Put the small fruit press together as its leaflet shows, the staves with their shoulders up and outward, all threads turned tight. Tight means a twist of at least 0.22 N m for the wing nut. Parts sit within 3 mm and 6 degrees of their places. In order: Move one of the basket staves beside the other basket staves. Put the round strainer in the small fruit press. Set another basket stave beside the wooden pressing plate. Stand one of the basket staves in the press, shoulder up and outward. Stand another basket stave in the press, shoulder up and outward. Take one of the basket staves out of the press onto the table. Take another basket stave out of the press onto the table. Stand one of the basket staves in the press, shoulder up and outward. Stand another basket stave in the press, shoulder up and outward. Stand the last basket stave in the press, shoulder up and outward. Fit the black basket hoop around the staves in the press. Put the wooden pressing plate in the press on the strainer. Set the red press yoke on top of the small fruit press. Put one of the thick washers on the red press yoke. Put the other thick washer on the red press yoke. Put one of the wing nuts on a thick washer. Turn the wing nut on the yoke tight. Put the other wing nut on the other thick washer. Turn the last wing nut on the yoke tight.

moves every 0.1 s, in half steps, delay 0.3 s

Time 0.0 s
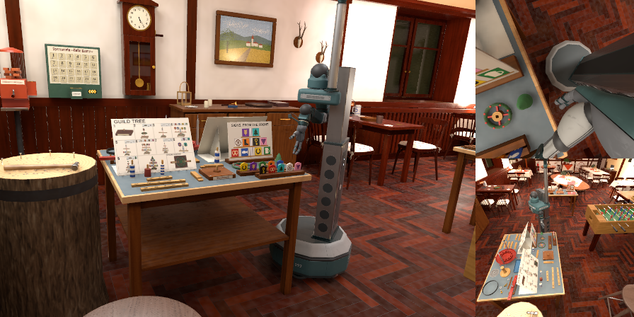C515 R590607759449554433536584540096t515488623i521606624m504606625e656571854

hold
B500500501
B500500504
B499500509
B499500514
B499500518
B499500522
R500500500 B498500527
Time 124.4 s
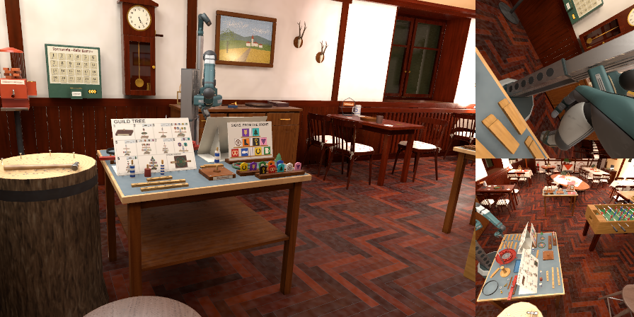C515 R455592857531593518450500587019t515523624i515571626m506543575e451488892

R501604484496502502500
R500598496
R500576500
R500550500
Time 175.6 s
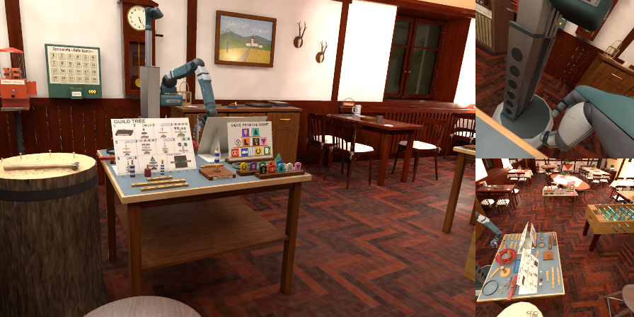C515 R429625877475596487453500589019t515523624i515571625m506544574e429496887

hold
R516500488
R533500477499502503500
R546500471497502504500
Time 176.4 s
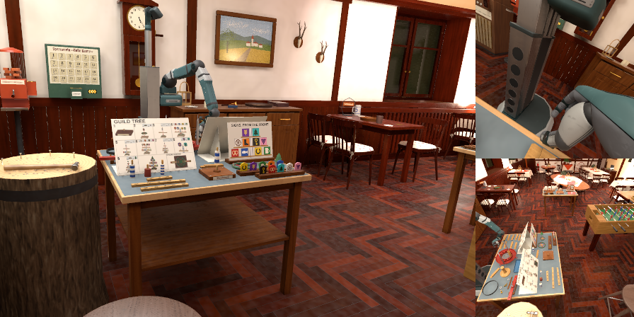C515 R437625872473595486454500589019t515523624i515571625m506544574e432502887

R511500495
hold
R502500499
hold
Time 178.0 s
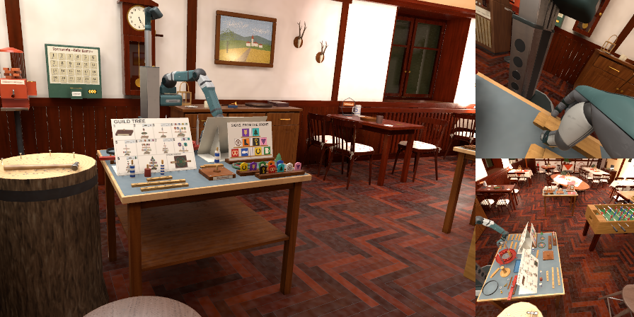C515 R443634867471595486456500590017t516524624i516570625m506544574e434514885

Rt499504500i499495500
Rt499500500i499499500
Rt499502499i500498499m500500499
R498500501m500500498
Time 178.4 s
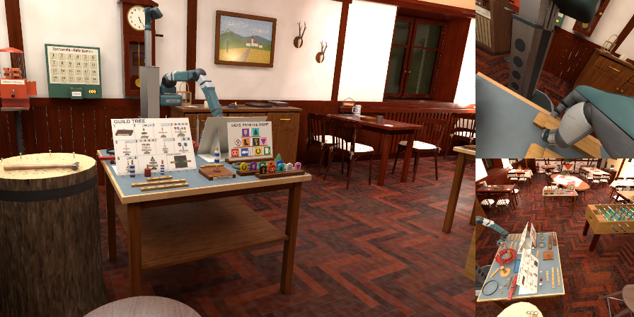C515 R443633867472595486456500590013t516526625i516565626m506544574e434513885

R495494498t500504499i501497499
R489484496501500497500m500500498
R483468493502500495500
R480458492502500495500
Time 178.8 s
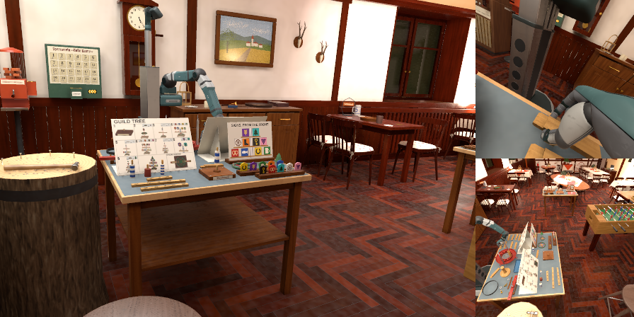C515 R442633867471595486456500590013t515526624i515565625m506544573e433513884

R480452492503500496500
R483450493503500496500
R489452496
R497458499
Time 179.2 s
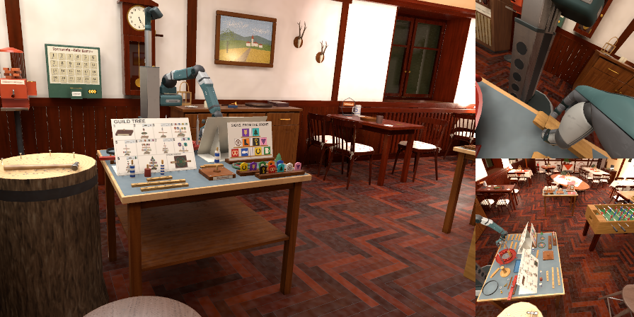C515 R439626865475596487456501590012t515527624i516565625m506544572e430504883

R505464502
R512466505500500504500
R527472514497500508500
R544480521495500512500
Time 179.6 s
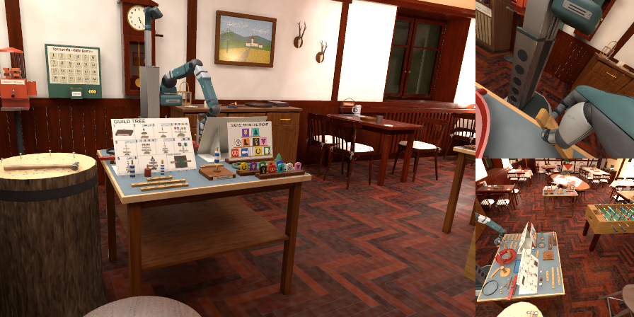C515 R437617864476596488456501590012t515527624i516565625m506544572e427496885

R550488524494500514500
R552492524494500514500
R549498523495500512500
R546504522495500512500
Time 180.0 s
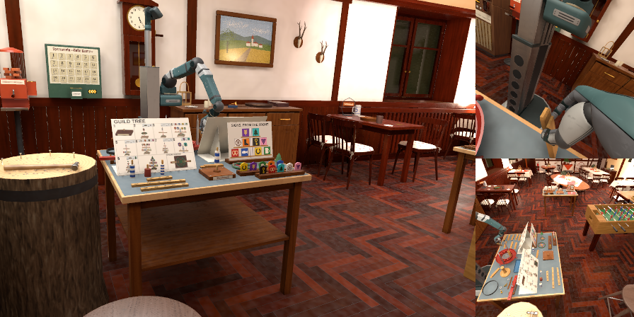C515 R444611868470594485456500590012t515527624i516565625m506544572e432496890

R538506519496500511500
R529506513496500506500
R514504506497500504500
R503502501
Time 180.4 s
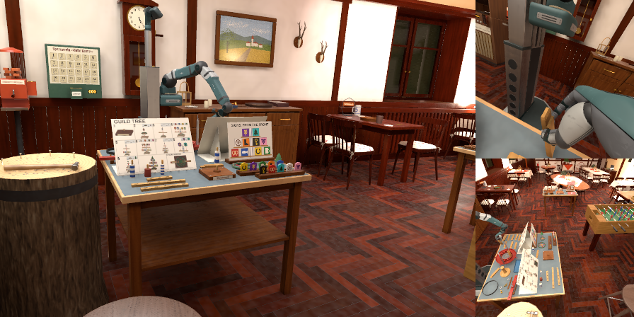C515 R454611873461590481456500590012t515527624i516565625m506544572e438503894

hold
hold
hold
hold
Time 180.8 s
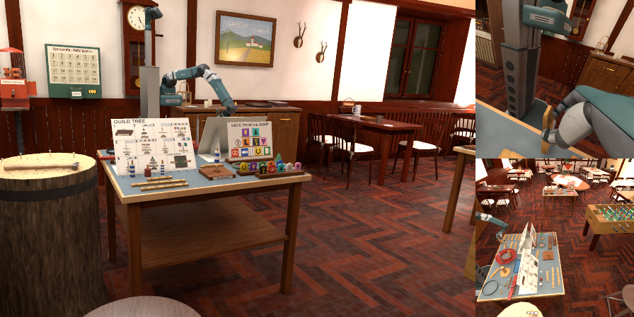C515 R457611874459589480456500590012t515527624i516564625m506544572e439505895

R506474499493504499500t501507499i500494499m500500499
R514450497485510496500t502510498i501491498m500500497
R528442497469520491500
R541446498457532485500m500500497
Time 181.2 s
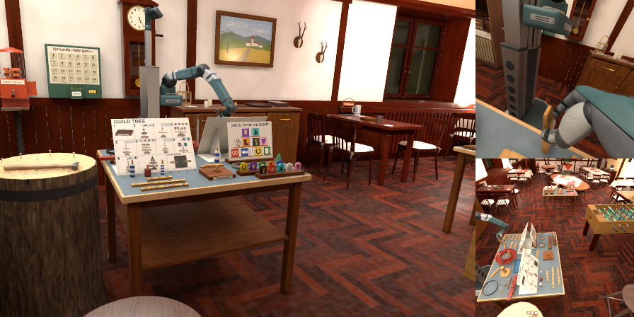C515 R457611874459589480456500590012t515527624i516564625m506544572e439503896

R549448496454538483500t501509498m500500497
R549448496456542479500m500500497
R548448494460544477500
R548448494463548476500t500511497i501490497m500500497
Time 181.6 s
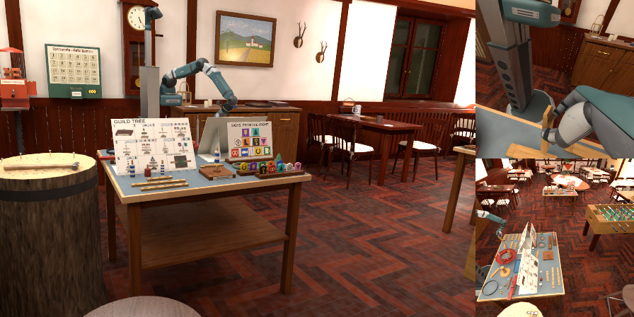C515 R464599873461585464474527593011t516528624i516564625m506544569e436490901

R549450496467548474500t500513497i501488497m500500497
R553454494470548470500t500510497i501490497
R554458491473550469500t501509498i501491498m500501498
R556460490477550467500t501511498i502489497
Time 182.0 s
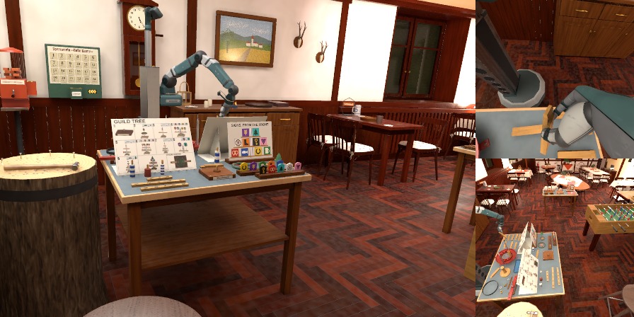C515 R475588872461580453512554583011t516528624i515564625m506544565e431478907

R557464490481552465500t501513497i502487496
R559468489484552463500t501515496i502485495
R562470490488550461500t502517495i503483494
R562470490491548460500t501519494i503481494
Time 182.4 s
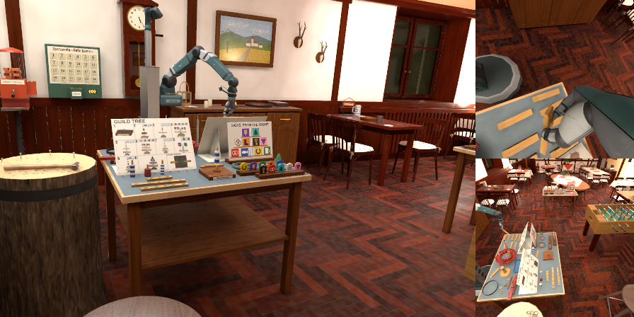C515 R487579871463580453553560560011t516528624i515564626m506545563e427472910

R561470492495548458500
R561470492498548456500t502520494
R561470492502546454500i504480493
R560470495506544453500
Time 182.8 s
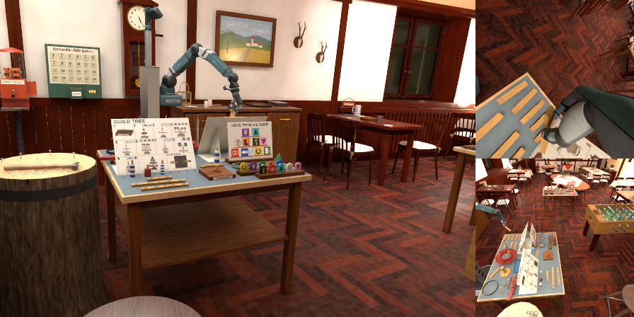C515 R501572869470587461586542529011t516529624i515564625m506545563e424468912

R558472496507542452500
R556472497509538451500
R550476498509532455500
R539482498509524464500
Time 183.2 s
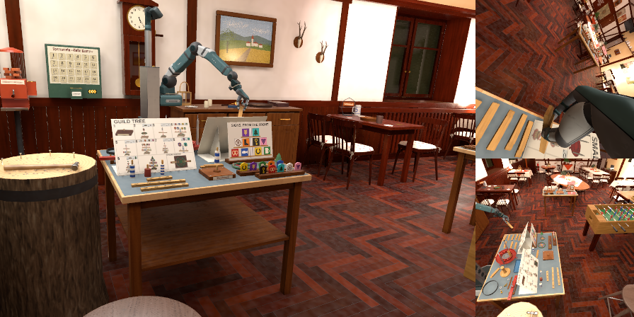C515 R515566868489595471599510497011t516529624i517564626m506545563e423466914

R522492500505514479500
R507498501t502516495i501483494
Rt501510497i500489496
Rt501508498i500491497
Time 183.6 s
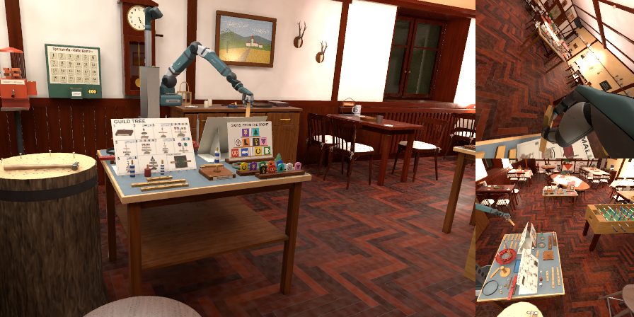C515 R525561868512597479595483475011t516529624i517564626m506545563e423466914

R500500500500500500500t501509498
B496500500
B489500500
B480500500
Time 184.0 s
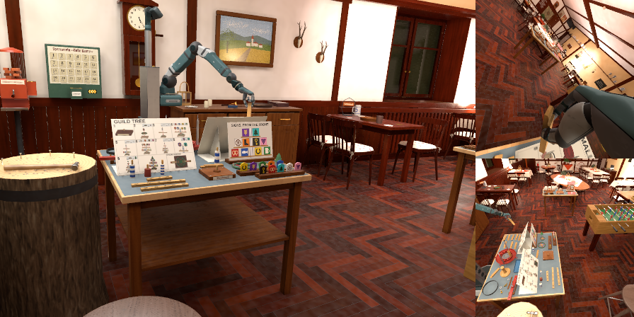C515 R525561868513597479595482475012t516528624i516564625m506545563e423467914

B472500500
B465500500
B458500501
B451500501
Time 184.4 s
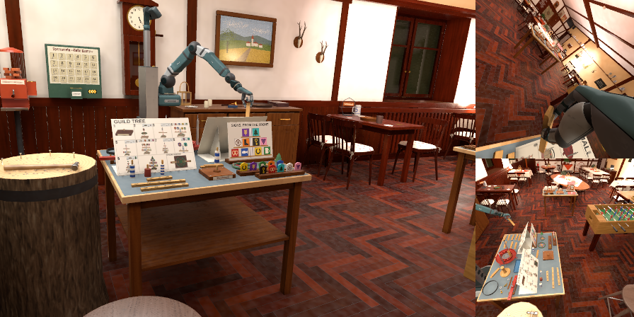C515 R520561865513597479595482475012t516528624i516564625m506545563e416467911

B445500500
B440500500
B436500501
B433500501
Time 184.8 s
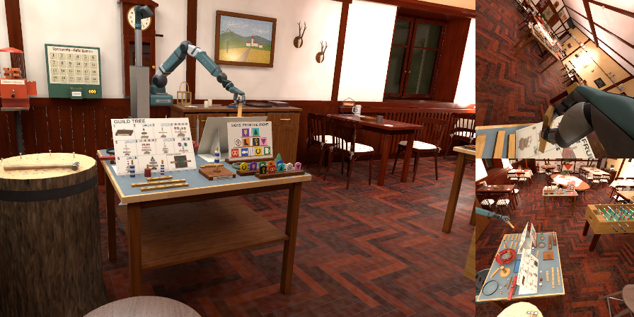C515 R503561857513597479595482475012t516528624i516564625m506545563e398467901

B430500501
B429500500
B429500500
B429500501
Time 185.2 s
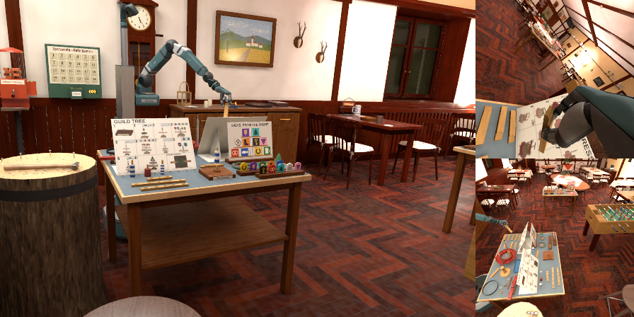C515 R479561844513597479595482475012t516528624i516564625m506545563e373467888

B430500501
B433500501
B437500500
B441500500
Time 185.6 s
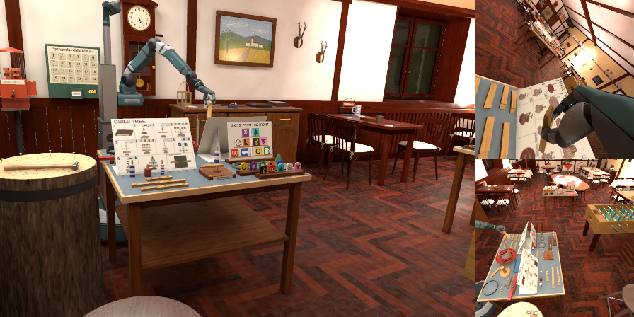C515 R451561830513597479595482475012t516528624i516564625m506545563e345467874

B446500500
B452500501
B458500501
B465500500
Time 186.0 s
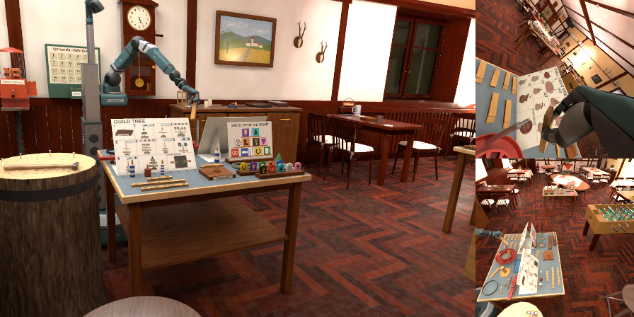C515 R427561818513597479595481475012t516528624i516564625m506545563e323467862

B472500500
B481500500
B489500500
hold
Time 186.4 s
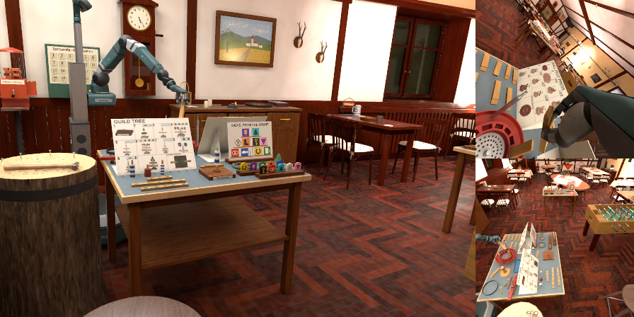C515 R412561810513597479595481475012t516528624i516564625m506545563e309467855

hold
hold
hold
hold
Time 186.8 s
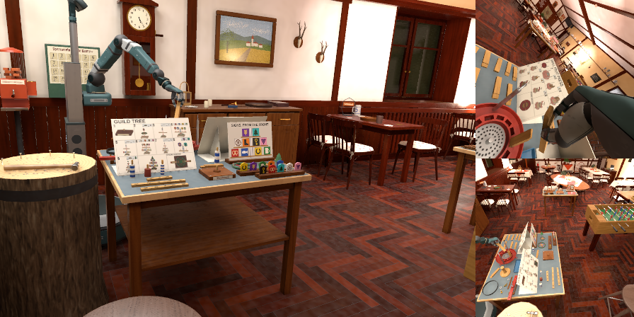C515 R409561808513597479595482475012t516528624i516564625m506545563e306467854

R505516515502498499500
R513536531504498498500
R517558539505498497500
R515570539505498497500
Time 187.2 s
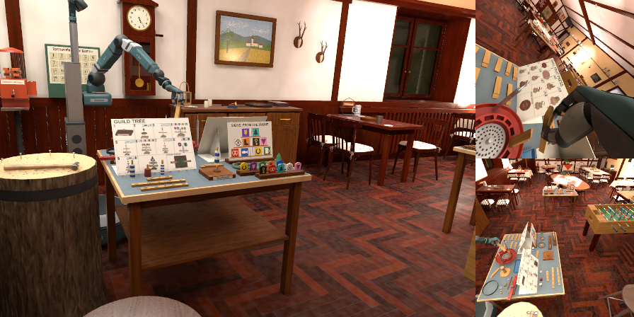C515 R409561809514597479595481475012t516528624i516564625m506545563e307467854

R511572532505500497500
R509572522505502497500
R504572513505504497500
R501572506505504497500
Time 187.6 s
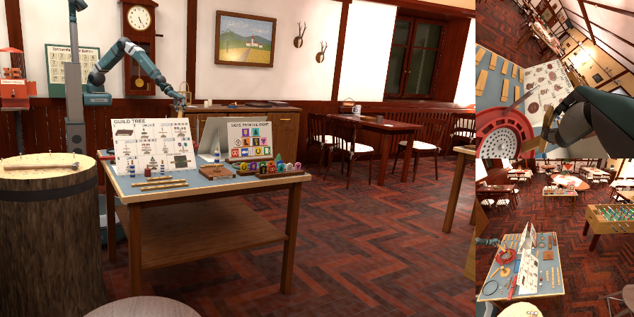C515 R412574817515597483595481476012t516528624i516564625m506545563e313473855

R501572502504504498500
R500568500504504498500
R499556498
R498544496
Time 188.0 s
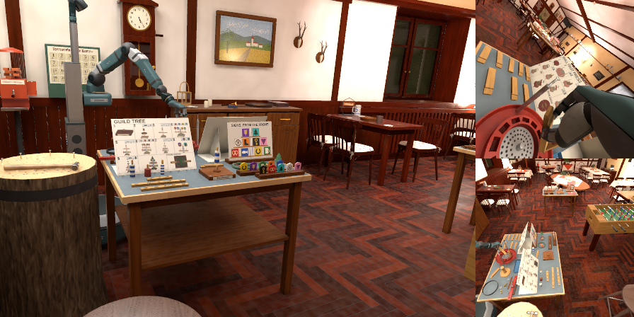C515 R413590819516598487594481473012t516528624i516564625m506545563e320482853

R497538495
R497534495
R498518496
R498504496500500500500
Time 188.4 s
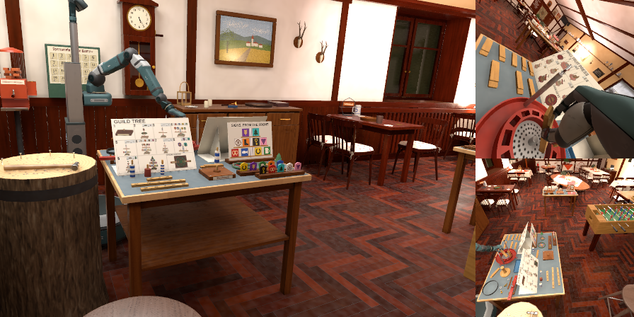C515 R413602819516598488594481471012t516528624i516564625m506545563e323489851

R493492486498500501500
R488486470496502502500
R484484463495502503500
R484484463494502501500
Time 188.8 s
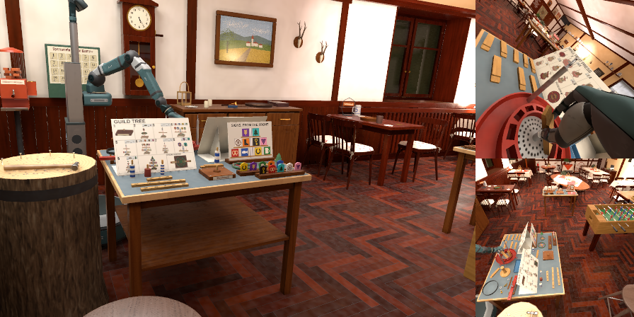C515 R412605818516598487594481471012t516528624i516564625m506545563e324490850

R484486463494502501500
R482488460495502503500
R485492461495500503500
R488490466495500503500
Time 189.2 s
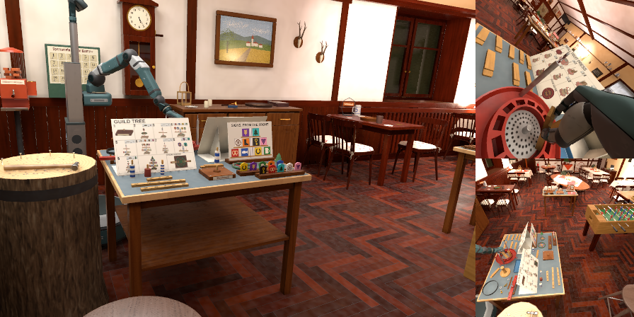C515 R409601810515597483593480470012t516528624i516564625m506545563e321488847

R493482481
R497470495
R497464499
R496462497
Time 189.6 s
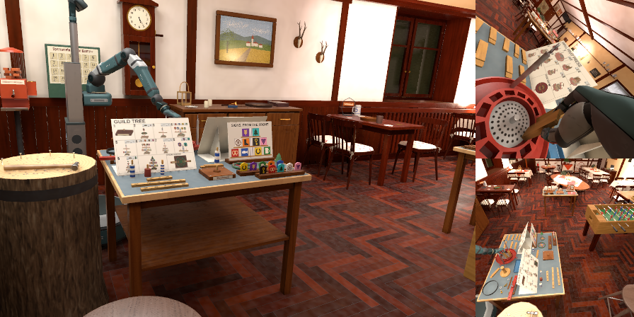C515 R407599802513597479594481471011t516528624i516564625m506545563e319486845

R496470496500500500500
R495478494
R496488496498500501500
R498494496
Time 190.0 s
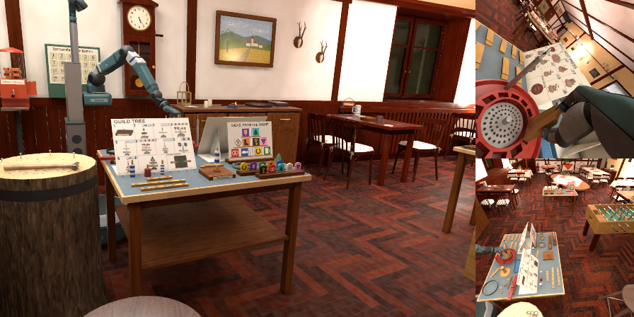C515 R406592802513597479594481470011t516528624i516564625m506545563e316482846

R499498498
R499498498
hold
Rt499509497
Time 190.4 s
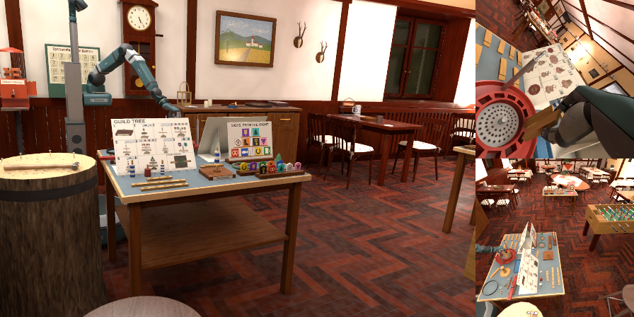C515 R405589801513597478594481471011t516528624i516563625m506545563e316481846

hold
hold
R502510499
R503520496
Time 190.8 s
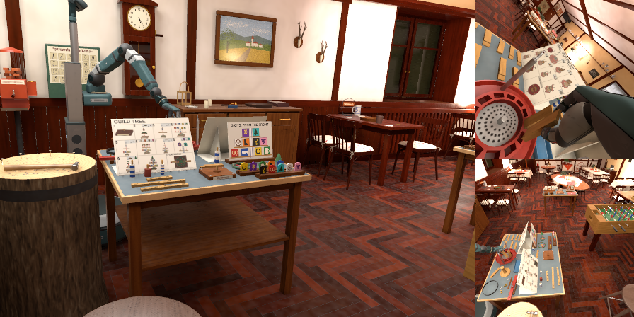C515 R405589801513597478594481471010t516529624i516563625m506545563e315480846

R504524494
R504520494
R504516494
R504512496t502510498i501492498
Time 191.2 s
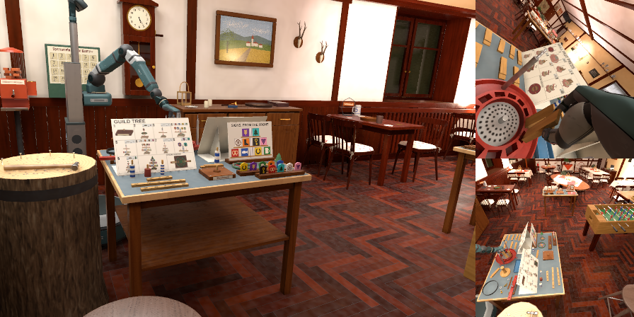C515 R406592800513597478594481471011t515528624i516563625m506545563e317483845

R503506496
R502502499
R502500504
R501500506
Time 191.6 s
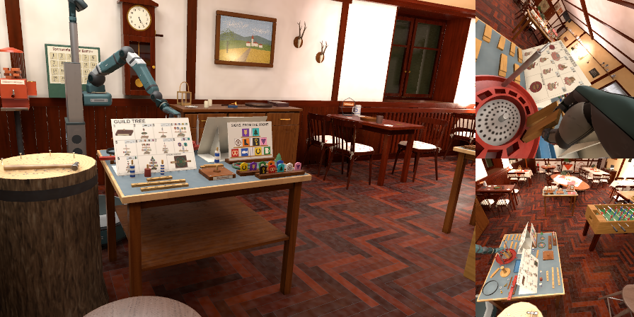C515 R407595799513597478594481470012t515528624i516564625m506545563e318486844

R502500504
R501502502
R495502503
R488502504
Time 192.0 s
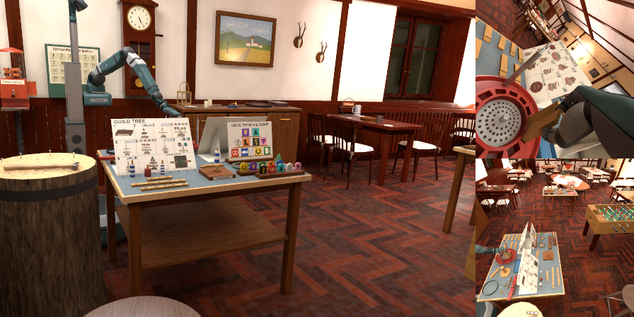C515 R407596800513597478594481471011t516528624i516564625m506545563e318486844

hold
R498504501
R500506500
R500506500
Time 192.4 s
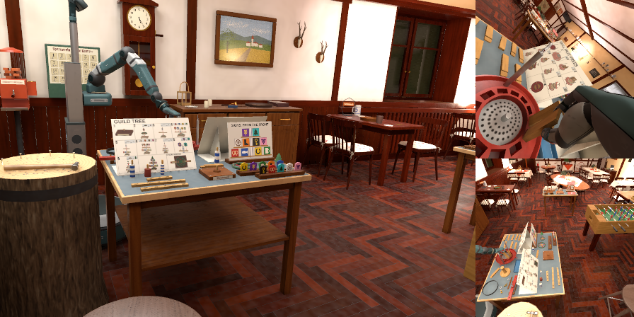C515 R406596800513597478594481471012t516528624i516564625m506545563e318485845

R499504494501500502500
R501502488503500505500
R502502486502500508500
R505502487502500508500
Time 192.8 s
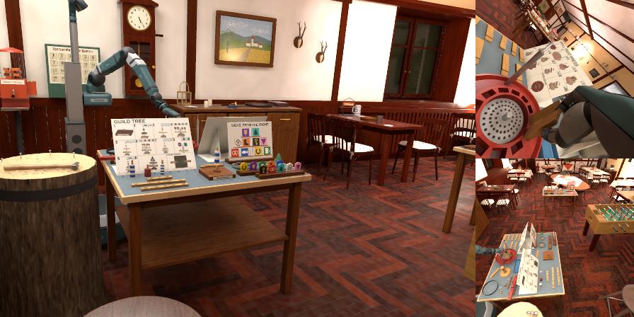C515 R406597800513597478594481471011t516528624i516564625m506545563e318486844

R505502487504500507500
R505502488504500507500
R506502490504500507500
R506502490503500505500
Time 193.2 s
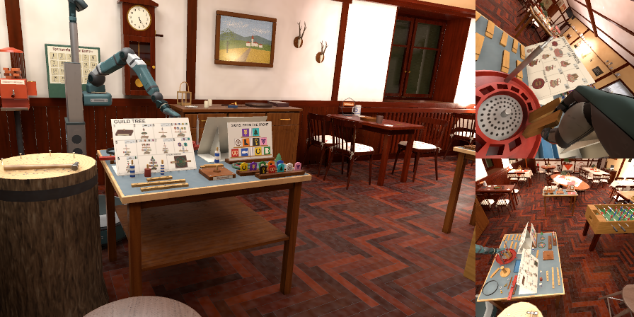C515 R406598797508598480594486470012t516528624i516564625m506545563e319488843

R504502494502500504500
R502502495
R501500497501500502500
hold
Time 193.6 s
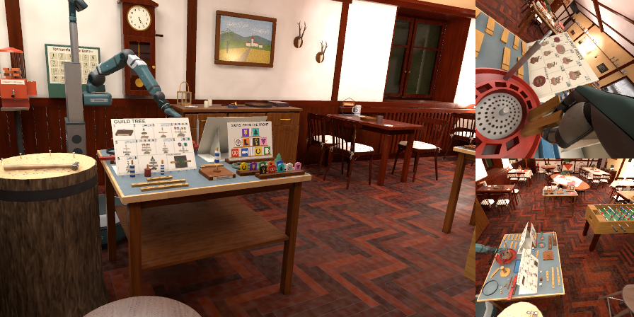C515 R408598795503598482595491470012t516528624i516564625m506545563e320490842

hold
R502500495500500504500
R504502489502500508500
R505504488504500509500
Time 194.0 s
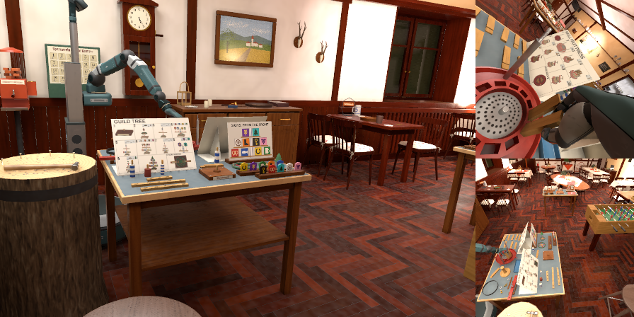C515 R408599795502598482595493470012t516528624i516564625m506545563e320490842

R505504491504500507500t500507498i500493498
Rt500502500i500498500
Rt500499500i500501500
Rt500497500i501503500
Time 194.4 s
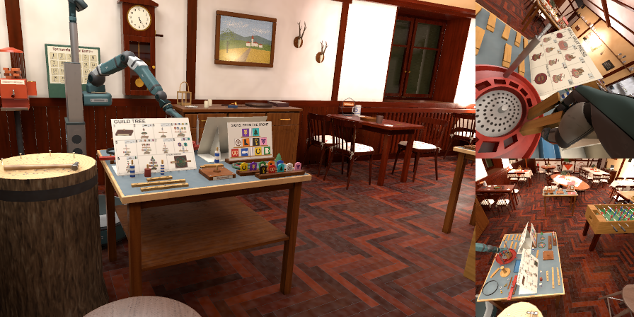C515 R409599793497599484595498470012t516528624i516564625m506545563e321493841

Rt500496500i500504500
hold
Ri500503500m500499503
Ri500502500m500499506
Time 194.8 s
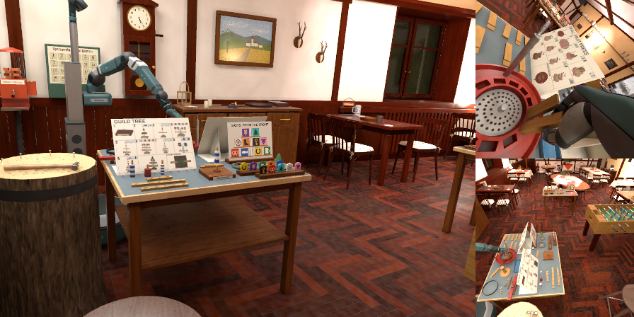C515 R409599793496599484595499470015t516526624i516566625m506545563e321494841

hold
Rt499500500m500500506
Rm500500506
Rm500500502
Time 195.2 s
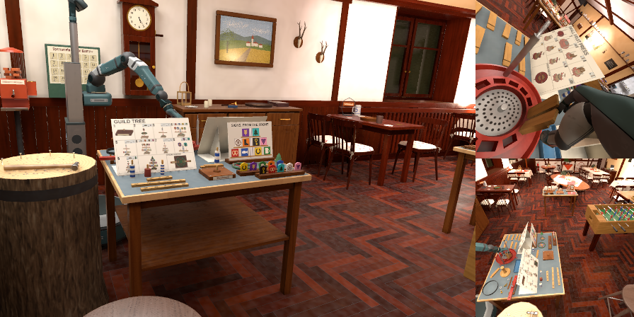C515 R409599793496599484595499470019t516523624i516570625m506544566e321494841

Rm500500502
Rm500500502
R500486500
R499460498
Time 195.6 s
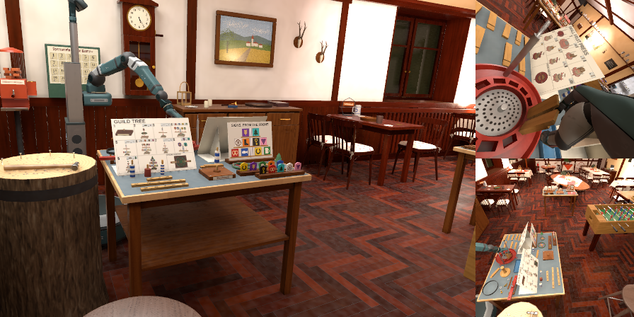C515 R409599793496599484595499470019t515523624i516570626m506544572e321494841

R498436496500498504500
R499426498498492510500
R482440486495482521500
R452468466492470533500
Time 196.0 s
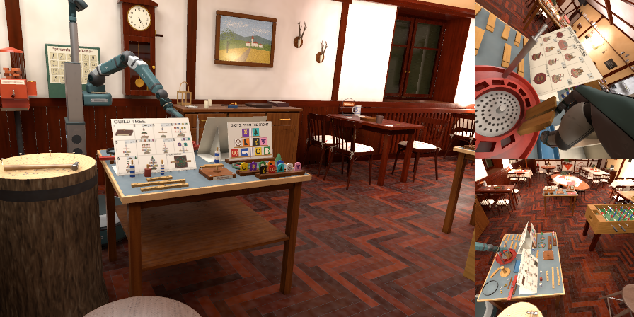C515 R409594793496599484595499470019t515523624i516570626m506544574e319489842

R424498450491464540500
R408520445495464540500
R397534446499466538500
R393538450502466537500
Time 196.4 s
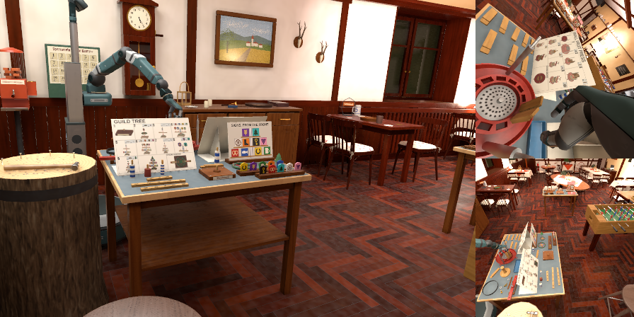C515 R401584788481596477598516486019t515523624i516570626m506544574e316486840

R390538454504464536500
R388540457508462534500
R388540462511460532500
R386538467515460530500
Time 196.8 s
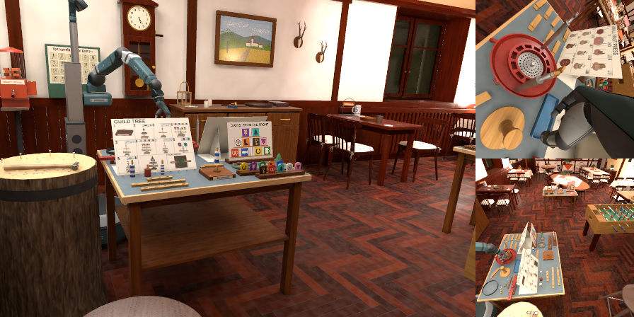C515 R379590776463587468590542510019t515523624i516570626m506544574e312488832

R384540473518460527500
R382540478520460523500
R381540485526460521500
R382540491529458519500
